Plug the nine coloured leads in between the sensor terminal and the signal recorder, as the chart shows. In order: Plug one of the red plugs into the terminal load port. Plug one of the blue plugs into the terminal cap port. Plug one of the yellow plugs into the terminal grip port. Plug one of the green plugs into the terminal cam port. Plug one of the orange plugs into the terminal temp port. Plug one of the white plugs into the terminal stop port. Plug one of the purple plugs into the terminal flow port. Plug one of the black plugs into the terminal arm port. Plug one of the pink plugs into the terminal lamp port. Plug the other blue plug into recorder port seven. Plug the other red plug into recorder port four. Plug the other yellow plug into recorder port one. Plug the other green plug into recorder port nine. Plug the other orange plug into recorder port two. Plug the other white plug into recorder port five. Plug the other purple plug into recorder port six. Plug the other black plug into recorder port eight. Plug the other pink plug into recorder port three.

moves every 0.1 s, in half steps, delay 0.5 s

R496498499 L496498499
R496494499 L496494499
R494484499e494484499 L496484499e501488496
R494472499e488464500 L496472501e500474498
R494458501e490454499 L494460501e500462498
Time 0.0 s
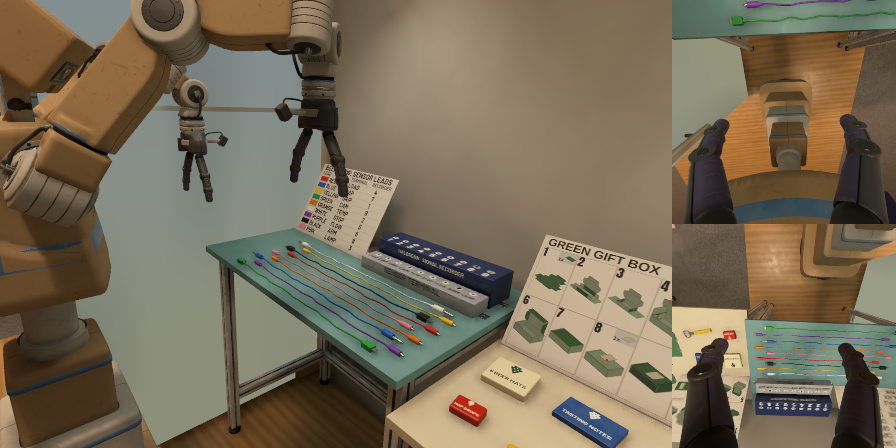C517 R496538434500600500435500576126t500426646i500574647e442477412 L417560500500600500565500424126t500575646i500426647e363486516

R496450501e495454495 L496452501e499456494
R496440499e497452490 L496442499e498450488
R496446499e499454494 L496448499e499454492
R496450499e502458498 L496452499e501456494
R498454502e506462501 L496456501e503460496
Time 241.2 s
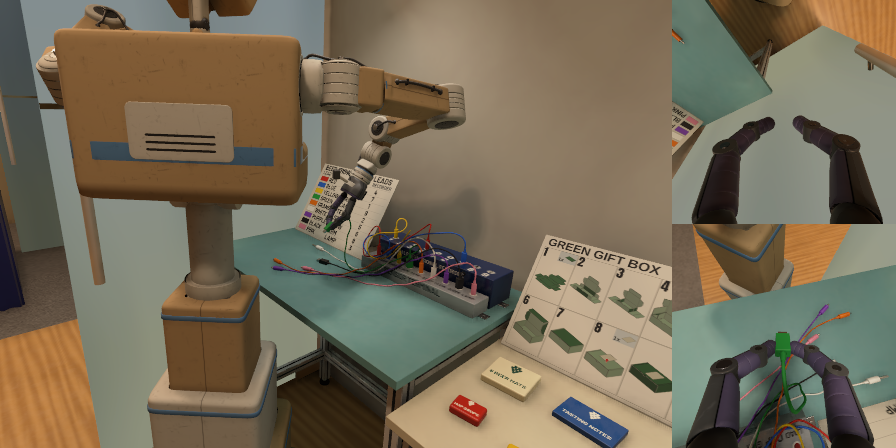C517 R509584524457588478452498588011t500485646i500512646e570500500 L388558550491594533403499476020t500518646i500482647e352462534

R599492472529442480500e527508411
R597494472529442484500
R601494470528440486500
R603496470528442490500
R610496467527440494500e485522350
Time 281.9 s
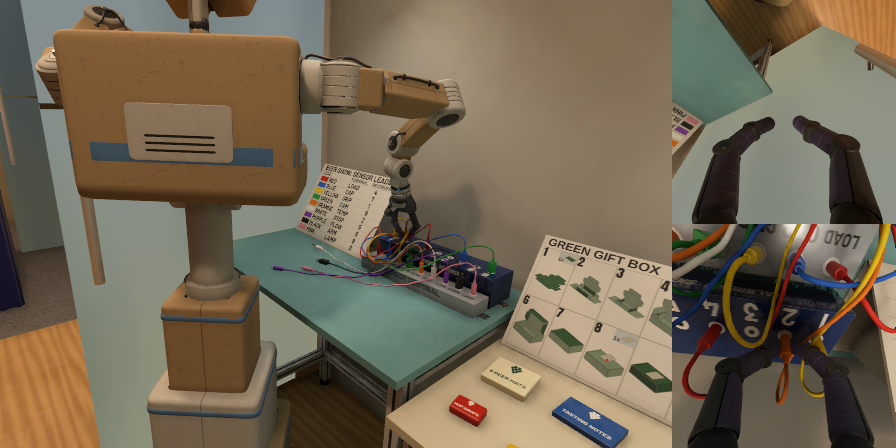C517 R564603557522594524428500569005t500490644i500512646e569502503 L388558550491594533403499476020t500518646i500482647e352462534

R499508496
hold
R499508496
hold
hold
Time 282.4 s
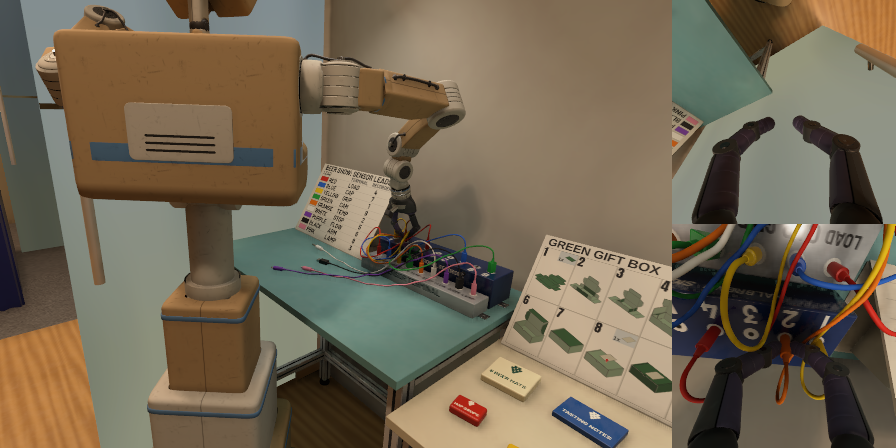C517 R564604557522594524428500569005t500490644i500512646e569502503 L388558550491594533403499476020t500518646i500482647e352462534

Rt500524486i500461475
R499504496t500512494i500476488
Rt500497500i500498498
R499500496t500491501i500506500
R497486492t500491502i500507501
R494466489i500507501
R485444490t500498501i500504501
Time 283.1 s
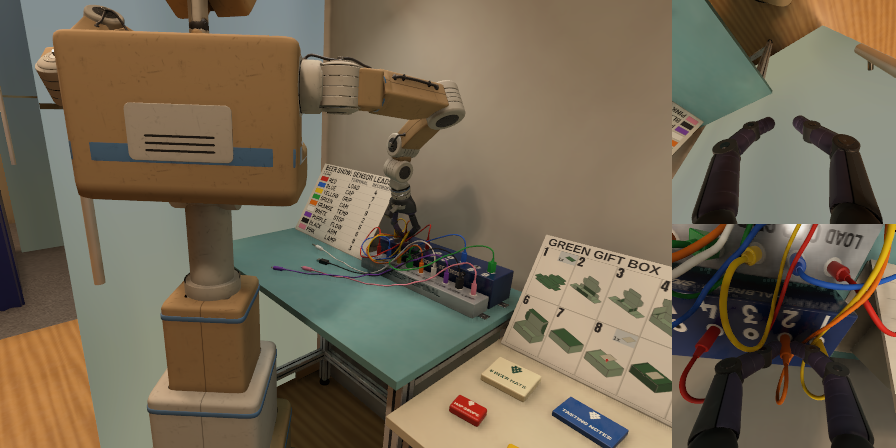C517 R564604557522594524428499569006t500490645i500512646e569502503 L388558550491594533403499476020t500518646i500482647e352462534

R475428492498502502500i500501500
R457422502488518512500i500499500
R439430515478538523500
R430450522473548531500t500501500
R428470526475550535500e454478566
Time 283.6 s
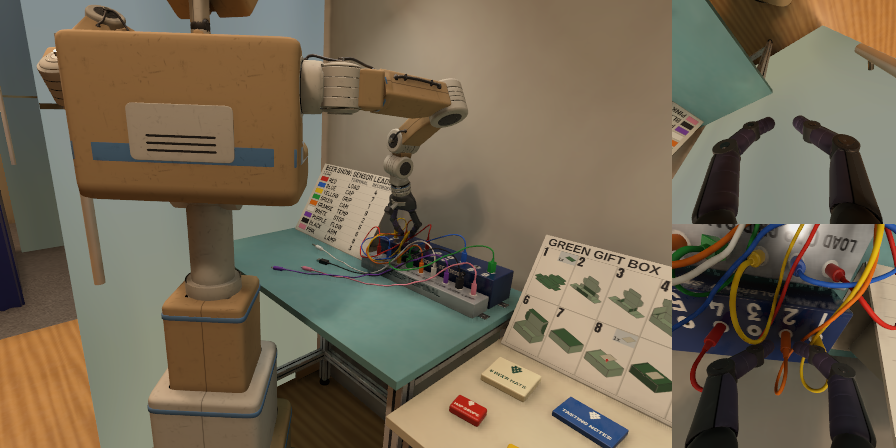C517 R563596555522595524428499569023t500480646i500520647e570500500 L388558550491594533403499476020t500518646i500482647e352462534

R432488523480550538500e460486551
R436496521484550540500
R439504517488548541500
R439508517492548541500
R441510518496550542500
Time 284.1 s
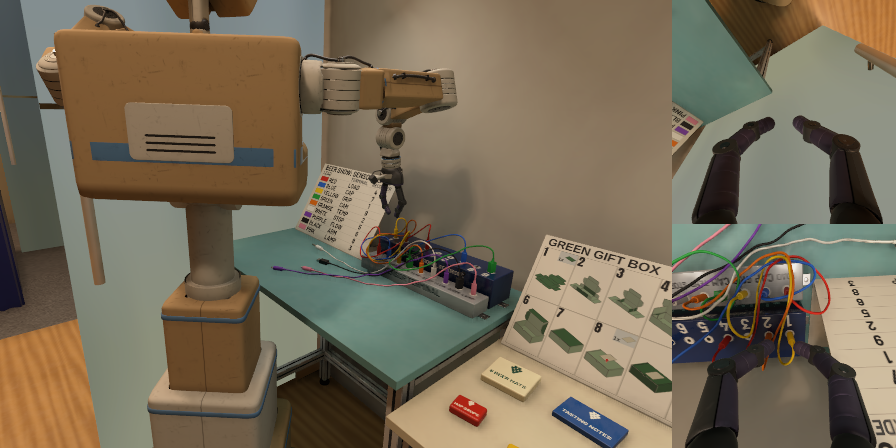C517 R548584559505600503453500588021t500481646i500519647e563493511 L388558550491594533403499476020t500518646i500482647e352462534

R443510516500550542500
R443512514504550543500
R446516512508550542500
R446526510514550542500
R450534509518550541500
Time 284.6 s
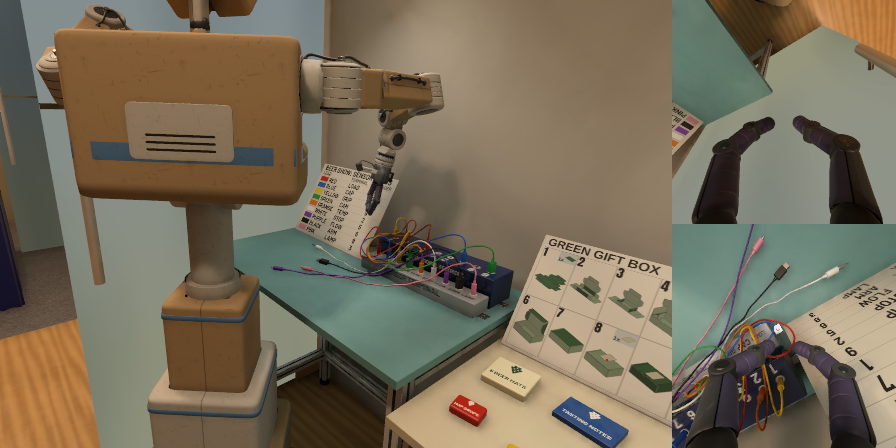C517 R531585565468595499497500600021t500481646i500519647e560498515 L388558550491594533403499476020t500518646i500482647e352462534

R456546508521550539500
R461556506525550538500
R463568505529552535500
R467576501530550531500
R472578500525542524500
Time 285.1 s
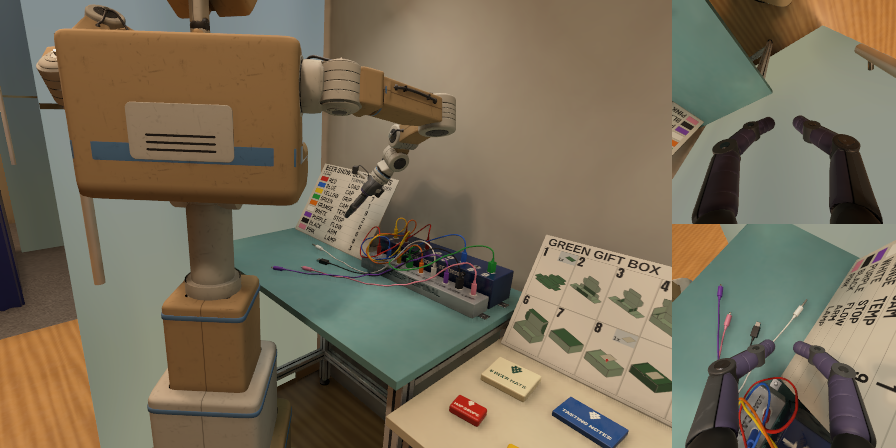C517 R515593570439574530546501589020t500481646i500519647e567511502 L388558550491594533403499476020t500518646i500482647e352462534

R472576500520532517500
R475558503513518508500e447568501
R480544501
R490522501
hold
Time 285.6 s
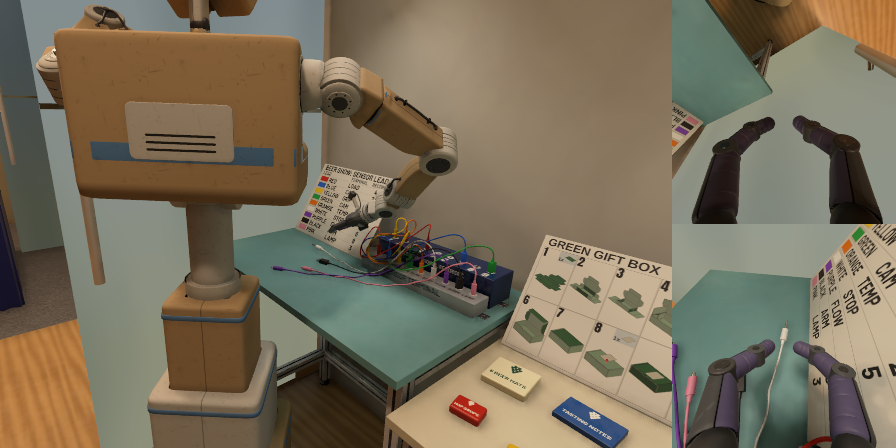C517 R506612573442547567577502564020t500481646i500519647e563534490 L388558550491594533403499476020t500518646i500482647e352462534

hold
hold
R491502509t500499500i500501500
R483506520500502498500
R475508531
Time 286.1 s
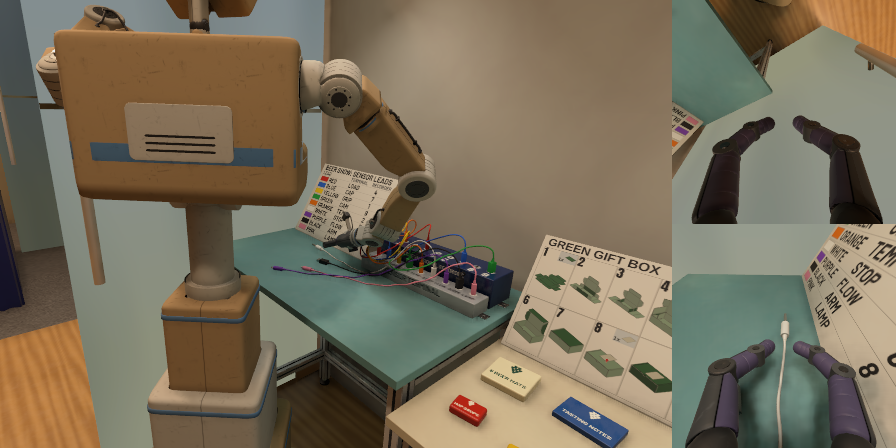C517 R503620574445542572580501560020t500481646i500519647e554545490 L388558550491594533403499476020t500518646i500482647e352462534

R473512534502502498500
R473516534
R476518529
R483520520
R491522509
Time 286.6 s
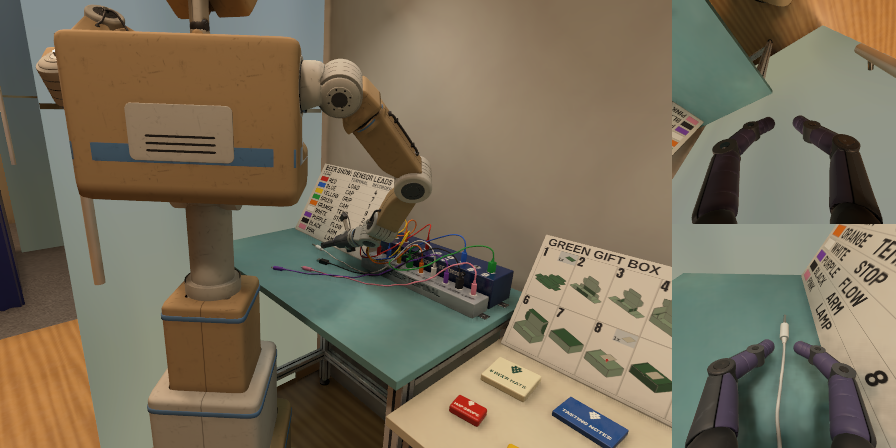C517 R500622578446543573580500560022t500480646i500519647e550547493 L388558550491594533403499476020t500518646i500482647e352462534

R496514501
R498506498
R500504498t500499500
hold
hold
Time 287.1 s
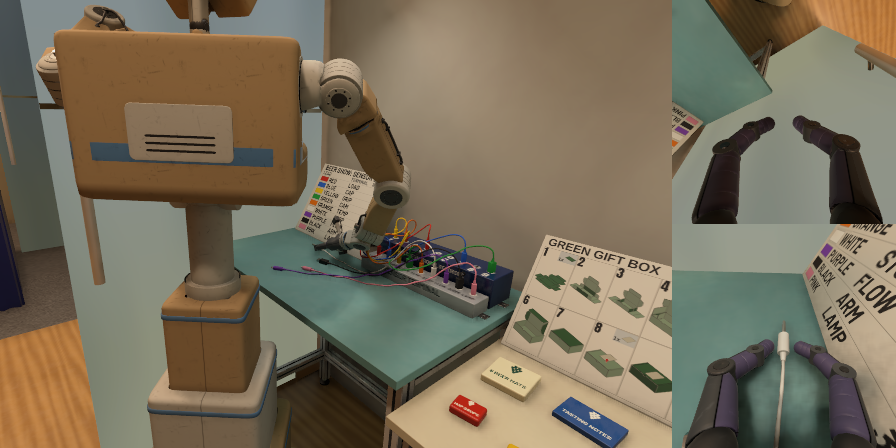C517 R495627585446542573580500559022t500480646i500519647e539552498 L388558550491594533403499476020t500518646i500482647e352462534

Rt500499500
Rt500504500i500495500
R499506496
Ri500495500
R501508496t500505500i500495500
Rt500505500i500495500
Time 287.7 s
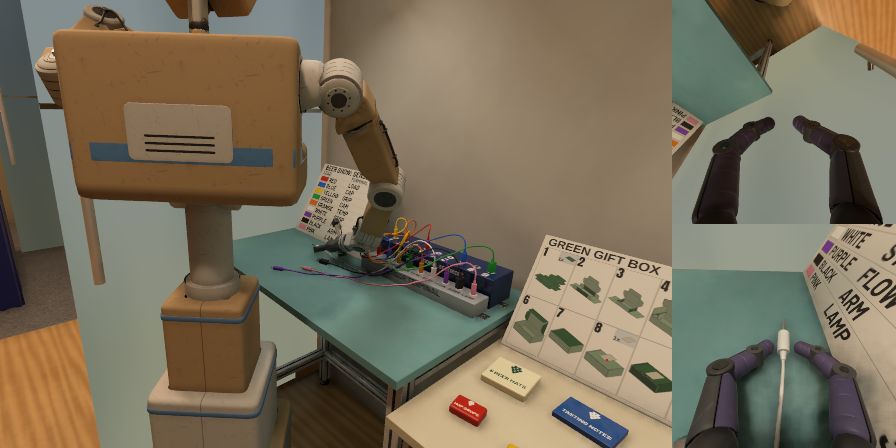C517 R495628585446541573581500559022t500480646i500519647e538553499 L388558550491594533403499476020t500518646i500482647e352462534

R502508498t500505500i500495500
R502504498t500506500i500497500
R502490500t500508497i500490496
R502472500t500515493i500479490
R507444497502500498500t500516491i500474486
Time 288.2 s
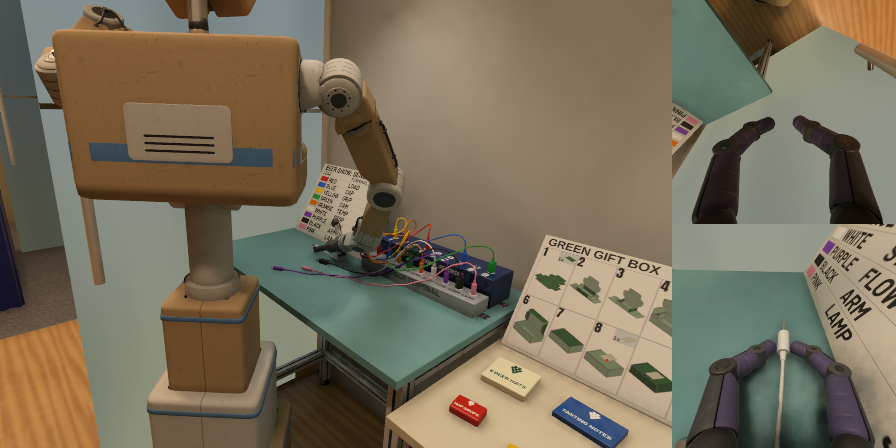C517 R495628585446541573580500560013t500483646i500513647e537553499 L388558550491594533403499476020t500518646i500482647e352462534

R512426488502496498500t500510495i500483491e568452494
R529414480497478495500t500508497i500485493e580424507
R544414474489456490500t500511496i500483492
R554416473486442486500t500513495i500480491
R557420472484434482500t500515493i500478489
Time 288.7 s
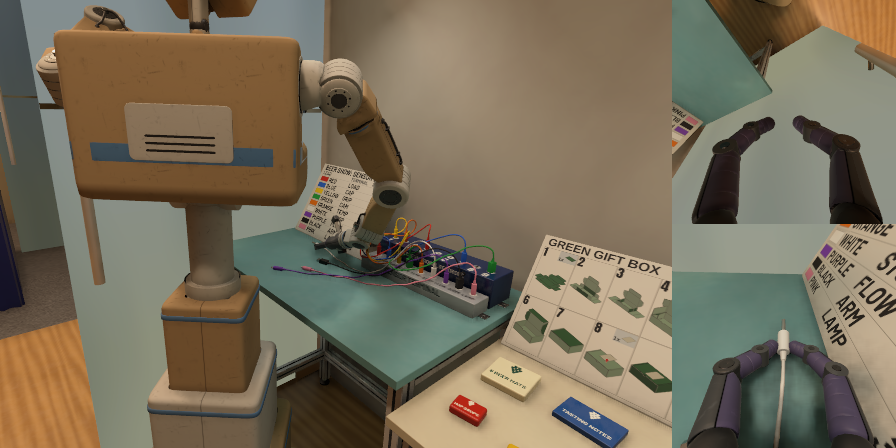C517 R496623585447542573581499559009t500486646i500512647e544550497 L388558550491594533403499476020t500518646i500482647e352462534

R553428471483434477500t500517492i500475487
R548432473486434474500t500519491i500473485
R546430474488434470500t500518491
R544428476490434468500
R540432475495438465500
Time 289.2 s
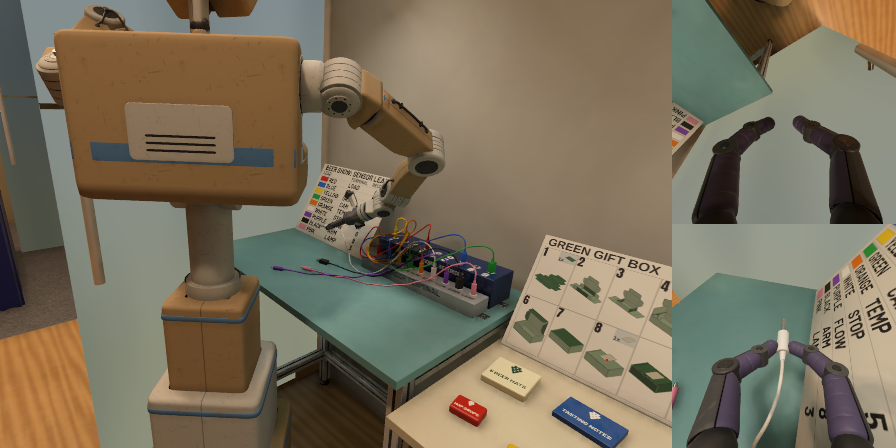C517 R507602578429554545552498585009t500486646i500511646e562525502 L388558550491594533403499476020t500518646i500482647e352462534

R542432478499440462500
R544438472504440460500
R549442469508440459500e457430534
R552452463514442460500e478444509
R555462457518444458500e508452485
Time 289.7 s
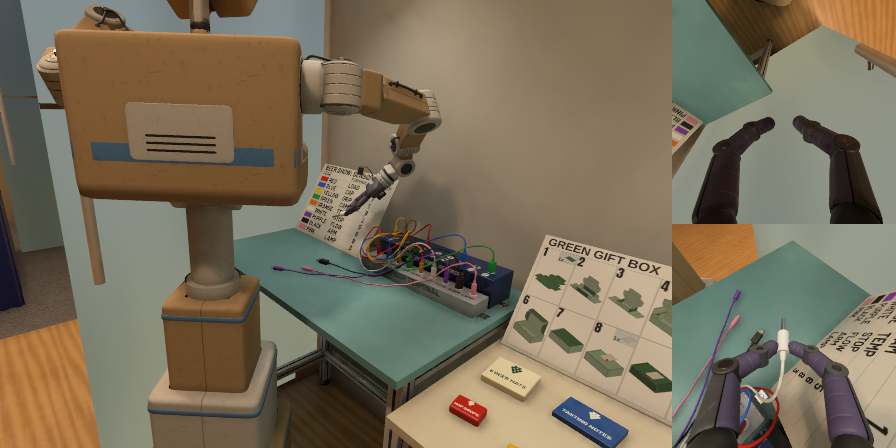C517 R519586570434575499497498600008t500486645i500511646e556502519 L388558550491594533403499476020t500518646i500482647e352462534

R561474452522446459500e534462462
R568482451528448460500
R572488450534450460500e561488426
R574490448538454463500e568506407
R579492443541456468500t500516493i500475487e577532376
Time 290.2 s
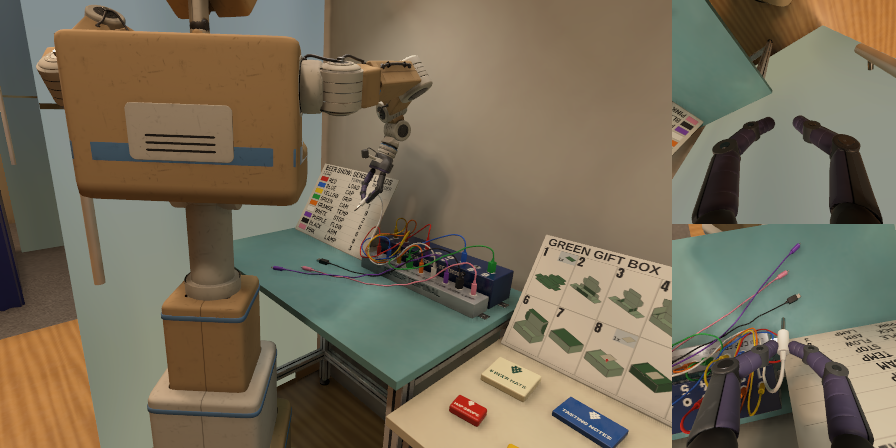C517 R536574561475596485443498582008t500486645i500511646e553484521 L388558550491594533403499476020t500518646i500482647e352462534

R585494440545458470500t500518492i500473485e575568343
R594498435544466476500
R603508430537476481500
R596532437522486487500e496570356
R580558449e488538413
